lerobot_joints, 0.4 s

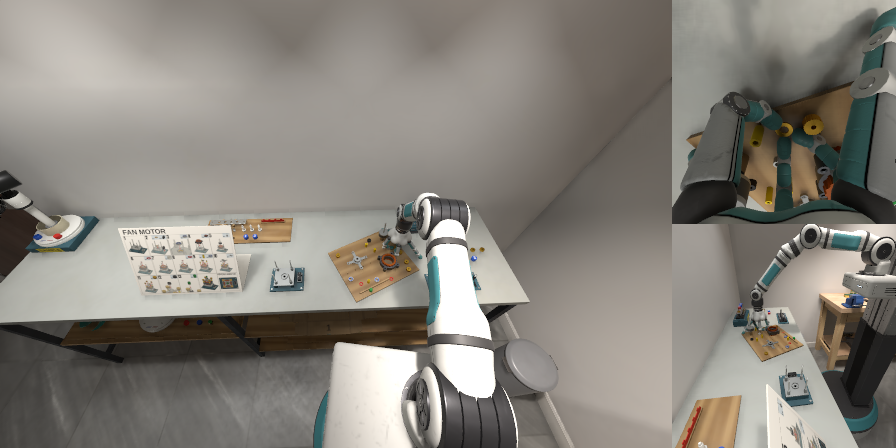R joints 1 74 66 0 40 -141, 703 -13 857, 0 0 -100, -76 65 0, 19, tips 0 -17 132, 112 -37 130, 10 14 132, -10 14 132, -111 -36 131. Torso joints 866. Base. Camera 20 196 1809, 64 8 -76, 12 -99 0
{"j1.pos": 1.2, "j2.pos": 73.9, "j3.pos": 65.8, "j4.pos": 0.0, "j5.pos": 40.1, "j6.pos": -140.6, "grip.pos": 12, "thumb_x.pos": 0.0, "thumb_y.pos": -17.2, "thumb_z.pos": 131.7, "index_x.pos": 112.4, "index_y.pos": -36.7, "index_z.pos": 129.6, "middle_x.pos": 10.5, "middle_y.pos": 14.1, "middle_z.pos": 131.7, "ring_x.pos": -10.2, "ring_y.pos": 14.4, "ring_z.pos": 131.7, "little_x.pos": -111.3, "little_y.pos": -35.9, "little_z.pos": 130.8, "t1.pos": 866.0, "forward.pos": 0.0, "left.pos": 0.0, "turn_left.pos": 0.0}

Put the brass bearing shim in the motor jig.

{"j1.pos": 1.2, "j2.pos": 74.3, "j3.pos": 65.7, "j4.pos": -0.1, "j5.pos": 40.0, "j6.pos": -140.5, "grip.pos": 1, "thumb_x.pos": 0.0, "thumb_y.pos": -8.2, "thumb_z.pos": 125.8, "index_x.pos": 104.2, "index_y.pos": -33.6, "index_z.pos": 136.7, "middle_x.pos": 4.7, "middle_y.pos": 6.4, "middle_z.pos": 126.0, "ring_x.pos": -4.9, "ring_y.pos": 6.9, "ring_z.pos": 126.8, "little_x.pos": -104.1, "little_y.pos": -33.9, "little_z.pos": 136.9, "t1.pos": 865.7, "forward.pos": -0.2, "left.pos": -0.1, "turn_left.pos": 0.0}
